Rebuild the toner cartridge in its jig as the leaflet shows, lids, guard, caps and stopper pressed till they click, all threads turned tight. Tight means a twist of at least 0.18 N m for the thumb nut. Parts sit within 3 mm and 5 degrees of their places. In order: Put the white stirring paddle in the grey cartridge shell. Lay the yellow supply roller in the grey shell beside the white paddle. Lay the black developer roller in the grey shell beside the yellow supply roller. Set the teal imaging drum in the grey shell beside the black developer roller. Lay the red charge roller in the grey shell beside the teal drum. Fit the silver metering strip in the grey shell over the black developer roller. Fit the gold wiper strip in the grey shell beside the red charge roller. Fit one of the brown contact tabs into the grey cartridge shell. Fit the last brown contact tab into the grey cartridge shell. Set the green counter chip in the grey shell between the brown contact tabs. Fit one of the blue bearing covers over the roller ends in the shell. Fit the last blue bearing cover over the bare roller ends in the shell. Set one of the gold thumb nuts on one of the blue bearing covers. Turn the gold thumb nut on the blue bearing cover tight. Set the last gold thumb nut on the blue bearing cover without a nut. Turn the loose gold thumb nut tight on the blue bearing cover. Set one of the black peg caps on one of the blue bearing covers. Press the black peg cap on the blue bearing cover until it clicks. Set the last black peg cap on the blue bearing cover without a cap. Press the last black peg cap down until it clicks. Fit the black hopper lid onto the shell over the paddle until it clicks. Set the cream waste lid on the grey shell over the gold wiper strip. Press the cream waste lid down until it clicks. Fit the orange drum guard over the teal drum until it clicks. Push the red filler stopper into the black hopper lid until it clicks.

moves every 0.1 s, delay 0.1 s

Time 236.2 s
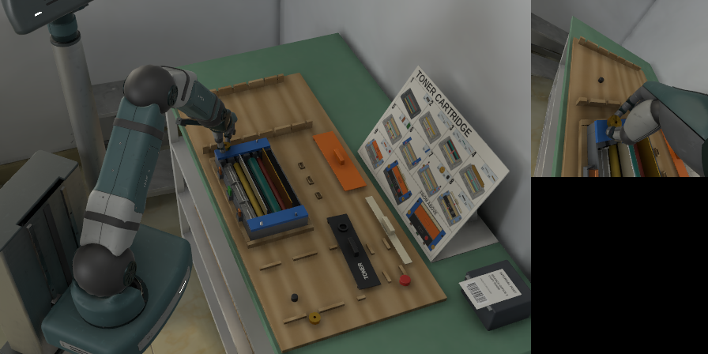C545 R475829608500600500533500594011t515529624i515565626m506545563e449714520

Rt496495500i505504500
Rt489499500i510500500m500500502
Rt485505500i514495500m500500502
Rt487507500i512493500
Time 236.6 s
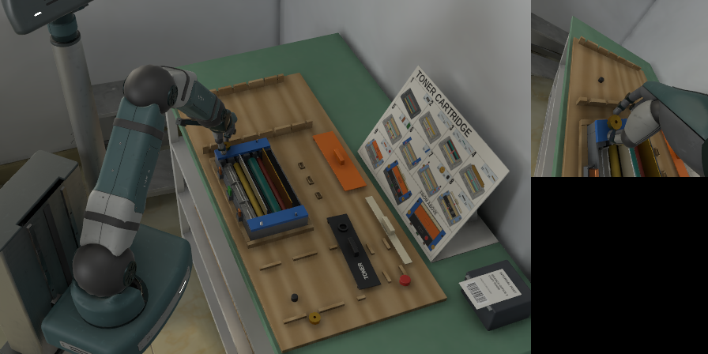C545 R475829608500600500533500594016t507525624i523568626m506545566e449714520

Rt496509500i505491499m500500502
Rt505513499i496488497
Rt512516498i492484495
Rt514510499i493488496
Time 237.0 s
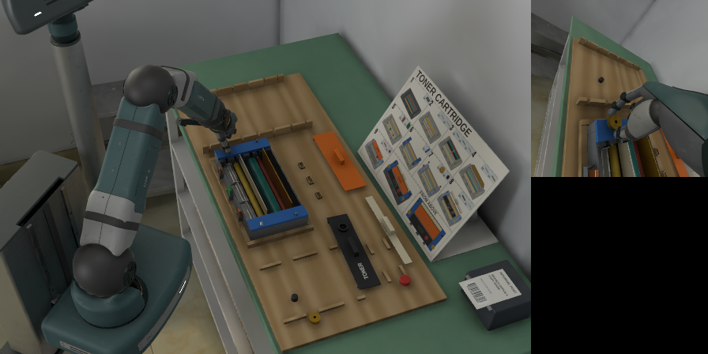C545 R475829608500600500533500594001t501535624i529557624m506545568e449714520

Ri494490497
Rt513509498i493490496m500500501
Rt513511497
Rt512512496i494488495
